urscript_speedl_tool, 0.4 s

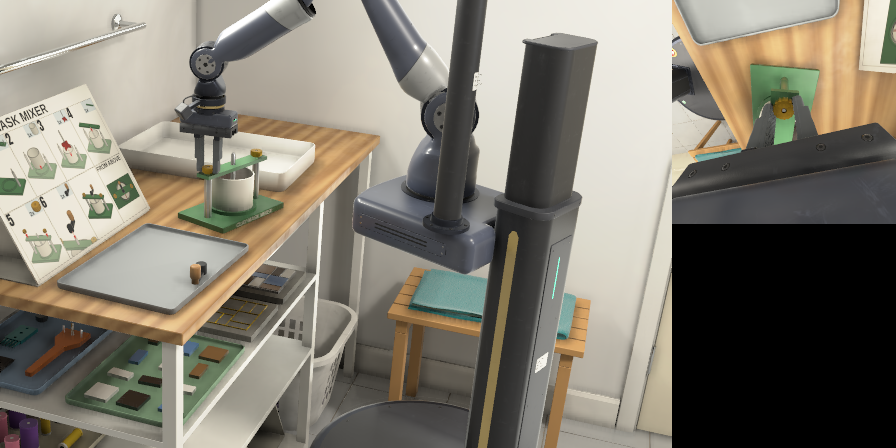R -227 638 1844, 1 100 0, -97 1 22, 25. Base. Camera 769, 2 38 93, 100 -7 0

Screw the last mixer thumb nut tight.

speedl(in_tool([0.000, 0.000, 0.000, 0.00, 0.00, 0.04]), a=5)
rq_move(173)
set_base([0.000, 0.000, 0.000])
